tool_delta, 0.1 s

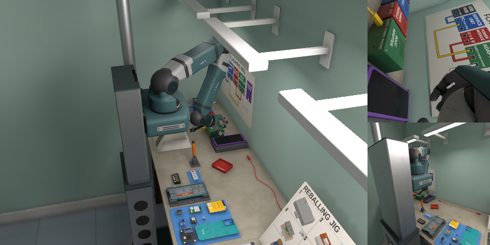R 187 970 1498, 59 81 1, 32 -25 91, 20, tips 17 22 106, 17 71 108, 7 44 75. Base. Camera 1095, -1 52 85, 100 3 0

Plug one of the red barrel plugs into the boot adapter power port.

R454458508508496521500t500500500i500500500m500500500 B500500500
